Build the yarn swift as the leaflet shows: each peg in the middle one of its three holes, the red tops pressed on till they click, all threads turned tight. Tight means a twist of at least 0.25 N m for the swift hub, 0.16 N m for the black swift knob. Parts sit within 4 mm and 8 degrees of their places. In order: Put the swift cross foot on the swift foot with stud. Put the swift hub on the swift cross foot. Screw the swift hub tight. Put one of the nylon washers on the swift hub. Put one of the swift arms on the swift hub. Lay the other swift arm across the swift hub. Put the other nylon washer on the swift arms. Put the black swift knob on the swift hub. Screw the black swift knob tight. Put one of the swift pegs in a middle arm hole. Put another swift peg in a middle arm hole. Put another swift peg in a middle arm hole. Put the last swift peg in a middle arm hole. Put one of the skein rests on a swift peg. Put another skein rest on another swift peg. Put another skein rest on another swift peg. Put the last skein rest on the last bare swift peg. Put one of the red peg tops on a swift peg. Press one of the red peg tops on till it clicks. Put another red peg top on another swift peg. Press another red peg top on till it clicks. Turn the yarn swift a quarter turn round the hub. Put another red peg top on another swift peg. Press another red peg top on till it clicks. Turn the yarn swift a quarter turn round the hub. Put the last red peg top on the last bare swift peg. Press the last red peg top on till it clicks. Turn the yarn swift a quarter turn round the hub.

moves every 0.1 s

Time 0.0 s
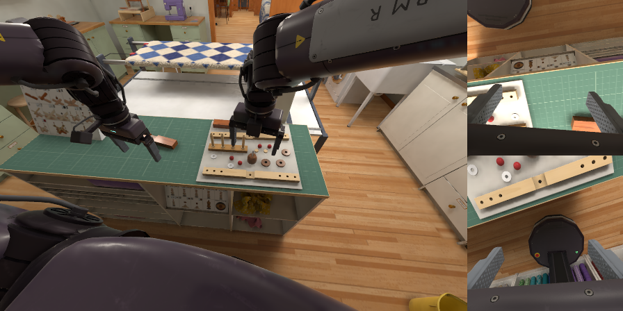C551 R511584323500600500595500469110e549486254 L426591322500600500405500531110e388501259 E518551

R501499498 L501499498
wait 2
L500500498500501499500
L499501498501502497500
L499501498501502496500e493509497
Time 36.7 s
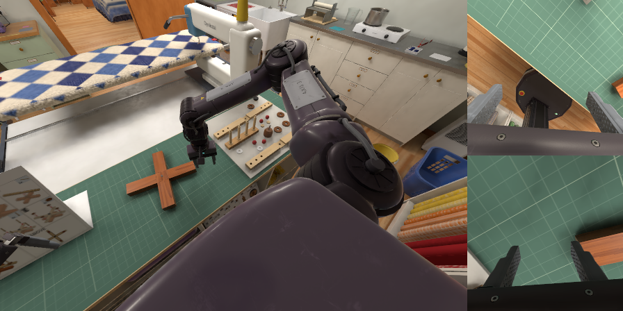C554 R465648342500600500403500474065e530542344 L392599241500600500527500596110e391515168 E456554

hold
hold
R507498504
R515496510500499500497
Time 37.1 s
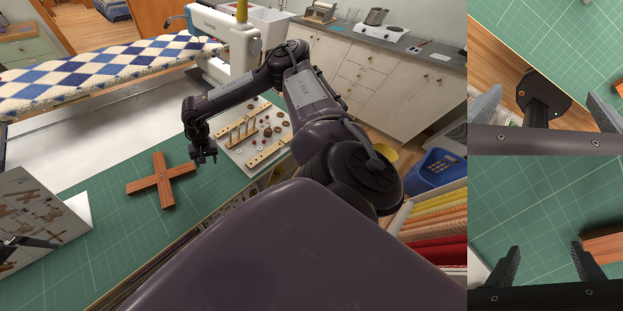C554 R467647343500600500403500474065e531542344 L392599241500600500527500596110e390515168 E456554

R526494517500497500500
R536492524500496500500
R544491529500496500500
R547490532500496500497
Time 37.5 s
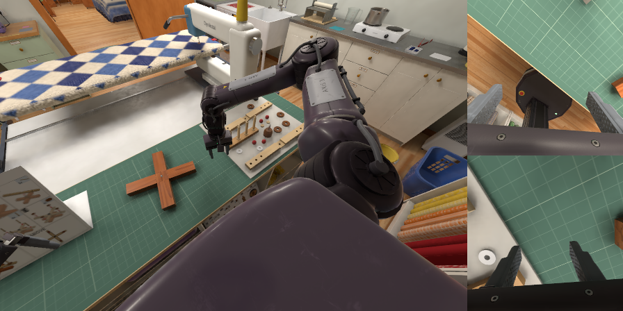C554 R483644354500600500405500469062e546540343 L392598241500600500527500596110e390515168 E456554

R547490532500496500500
R547490533500496500500
R547490533500496500500
R548490532500496500500
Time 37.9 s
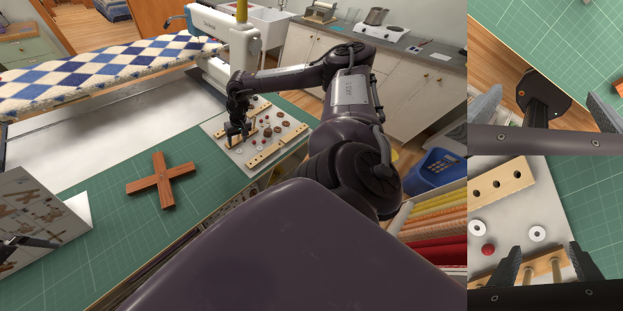C554 R503640369499600500407499463062e563541339 L392598241500600500527500596110e390515168 E456554

R548489532501496500500
R548489533501496499500
R547490532500495499500
R546490532500495500500
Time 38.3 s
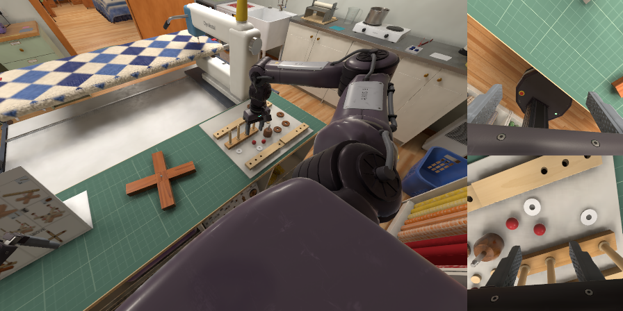C554 R524636384499600499410499456062e572543334 L392598241500600500527500596110e390515168 E456554

R546491532501496500500
R545491530501496499500
R538493525500496499500
R530495521500497500500
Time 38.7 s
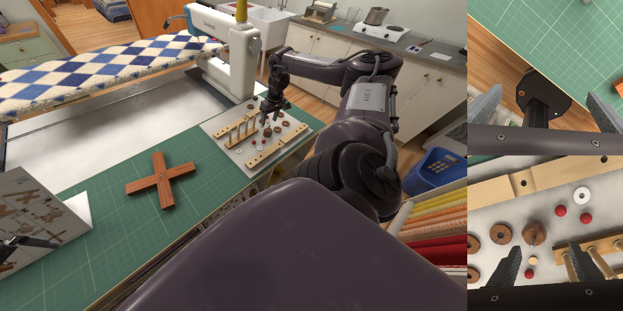C554 R542633397499600499413499451062e574543333 L392598241500600500527500596110e390515168 E456554

R519496513
R511497506501499499500
hold
R501499499
